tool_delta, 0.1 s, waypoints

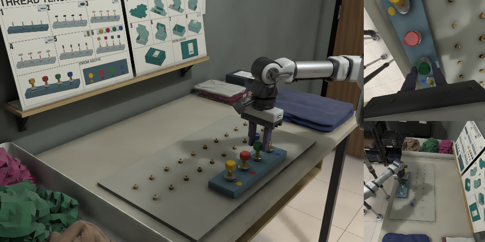R 227 506 982, 0 100 1, -69 -1 73, 36. Base. Camera 597, 0 40 92, 100 0 0

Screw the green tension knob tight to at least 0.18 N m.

R500500499500500499500 B500500500
